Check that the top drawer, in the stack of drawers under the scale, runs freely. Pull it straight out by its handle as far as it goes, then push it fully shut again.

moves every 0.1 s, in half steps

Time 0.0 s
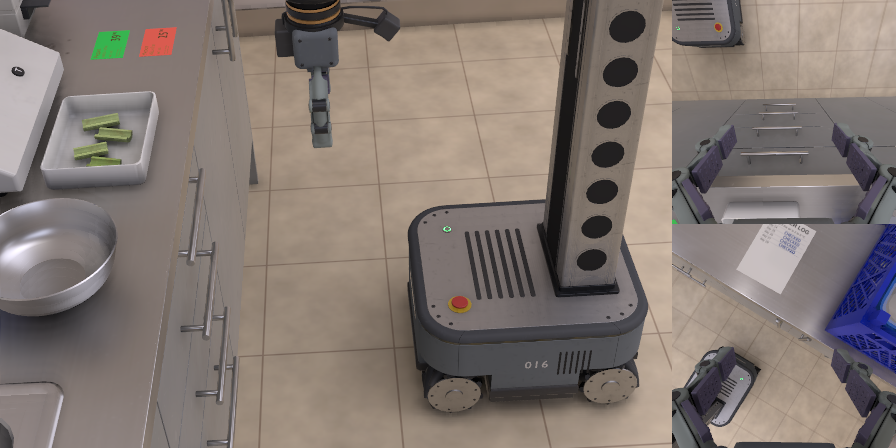C540 R449670683462590479448498585106e547646703 L487680507500600500502500400106e565599505

R501498503 L504496502500500500492
L501498503497504501500
L498502504493510501485
L491510507485520504500
L483516510476530505492
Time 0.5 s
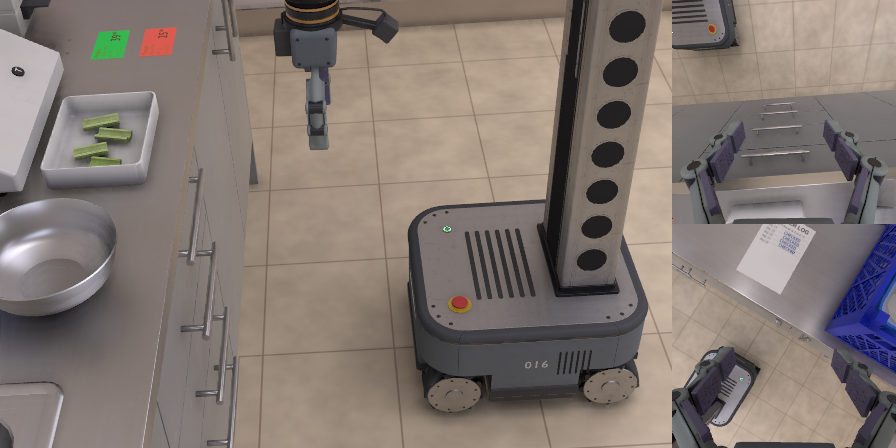C540 R449670683462590479448498585106e547646703 L486681507499600496496496400090e565602506

L477522512471536507500
L472524514468538508489
L472526514468540508500
L470524513466540507490
L473526512466542507500
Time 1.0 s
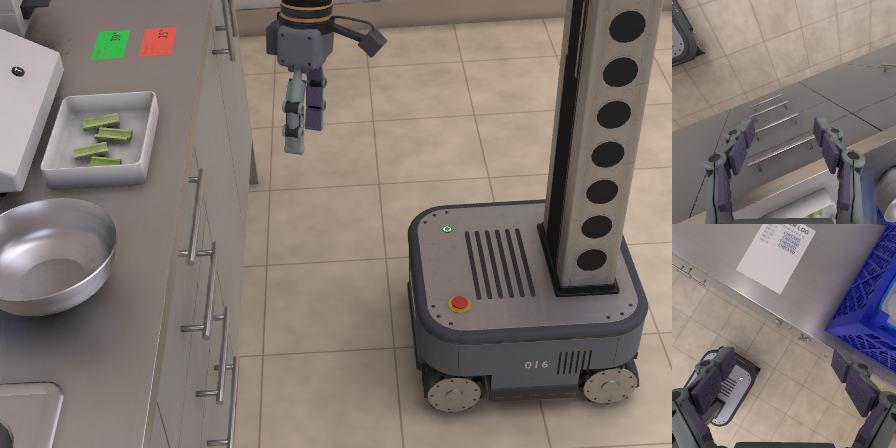C540 R449670683462590479448498585106e547646703 L481686509492597478473477407071e566620516

L471526511466542507490
L471526511468542508500
L470526513468540508490
L470524513468540508500
L472526514466542507490
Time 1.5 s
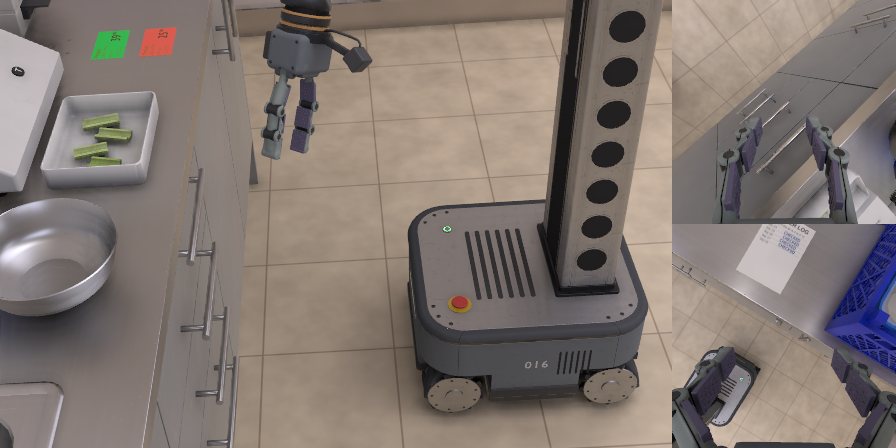C540 R449670683462590479448498585106e547646703 L474692512477589460449455427052e568633528

L473526512466542507500
L473526512466542507490
L471526511467542510500
L469526511467542510490
L469526511468542508500
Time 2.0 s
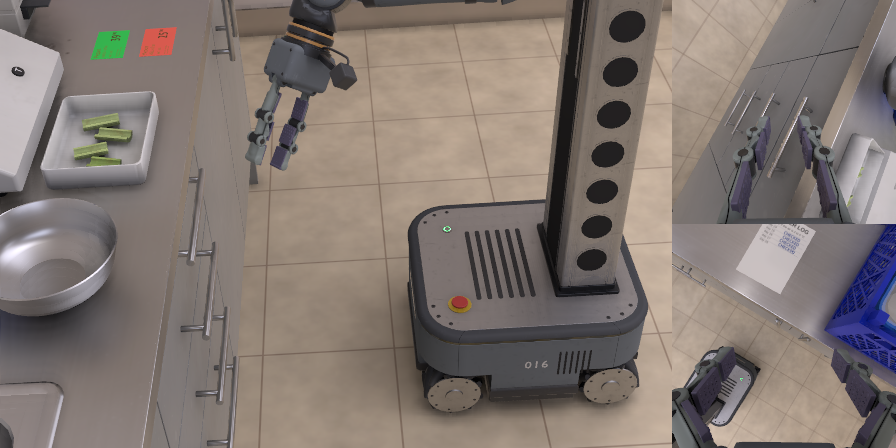C540 R449670683462590479448498585106e547646703 L468697514460577451435438456030e571640540

L472528510468542508500
L472526510468542508500
L473526508468542508500
L475522507471538507500
L481516505477530508500
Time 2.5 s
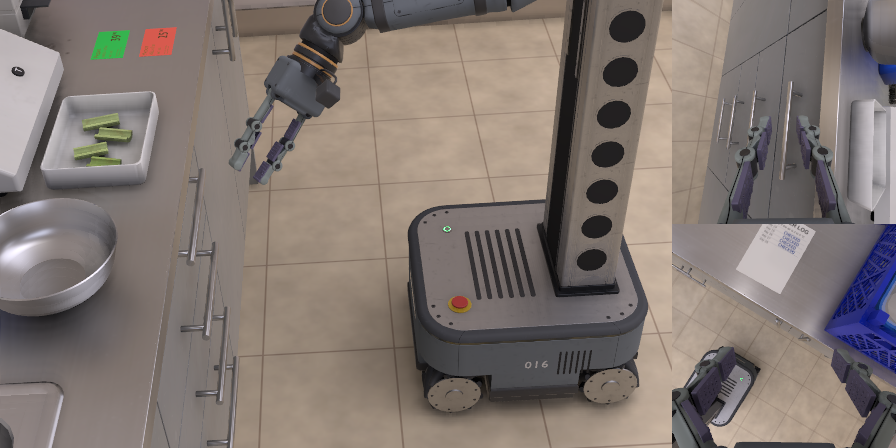C540 R449670683462590479448499585106e547646703 L462702515443564449430429490030e573644547

L488510503485520504500
L496504500492512503500
hold
hold
hold
hold
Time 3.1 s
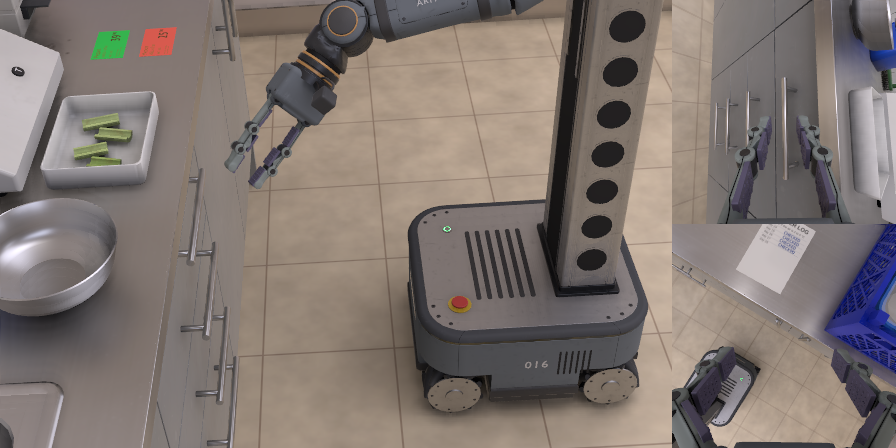C540 R449670683462590479448499585106e547646703 L461703515438561450431428498030e573644548

hold
hold
L504496502
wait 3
L499502502
L482516501
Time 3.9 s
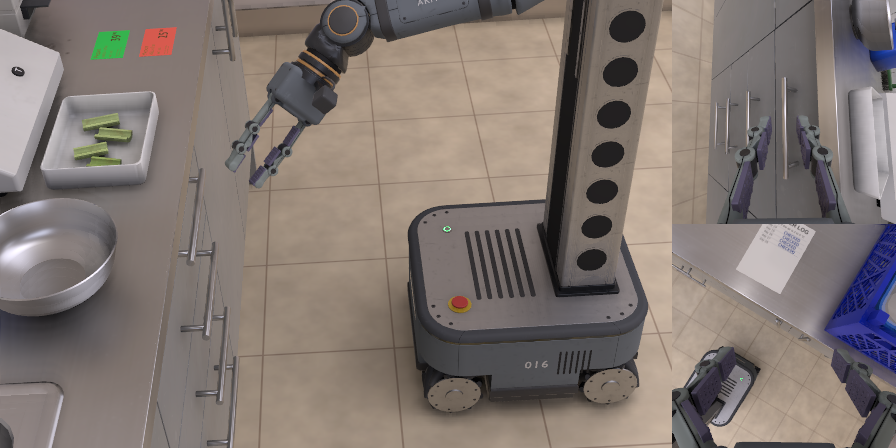C540 R449670683462590479448498585106e547646703 L461703515438561450431428498030e574644548

L461536499
L438556497
R502500501 L425570496498500499500
L426570501
L434562502
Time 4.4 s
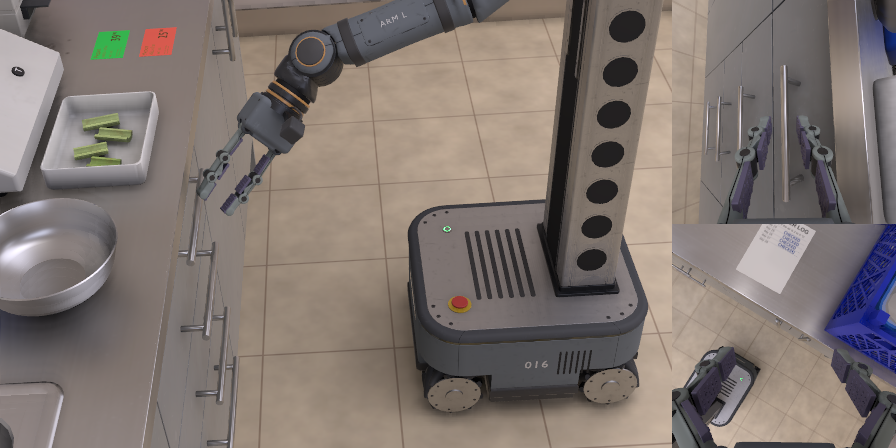C540 R449670683462590479448498585106e547646703 L450714514439560449431428498030e559647554

L449548502
L464534502
L480518502
hold
hold
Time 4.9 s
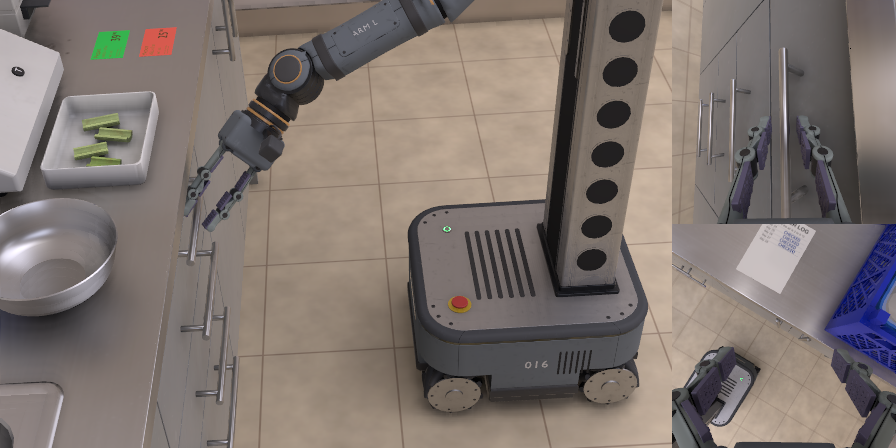C540 R449670683462590479448499585106e547646703 L442721515438560449431428498030e546646558

L500498500500500500470
hold
hold
hold
hold
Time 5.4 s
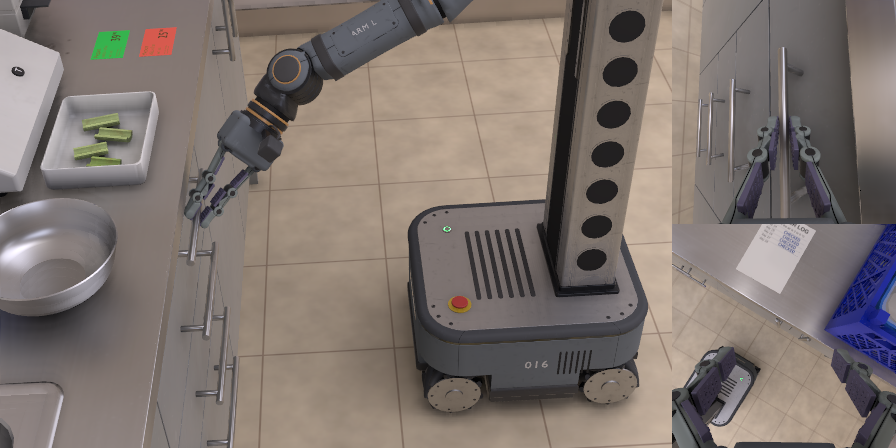C540 R449670683462590479448499585106e547646703 L442721515438561450431428498012e546646558

hold
hold
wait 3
L511498500
L522498501
L534498502
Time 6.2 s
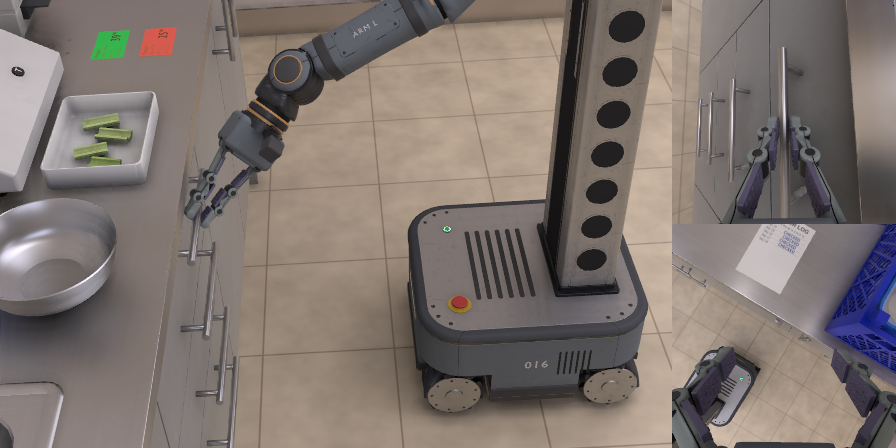C540 R449670683462590479448499585106e547646703 L442721515438560450431428499012e547646557

L551498503
L577498503
L603498503
L625500504500498500500
L632500503501498503500
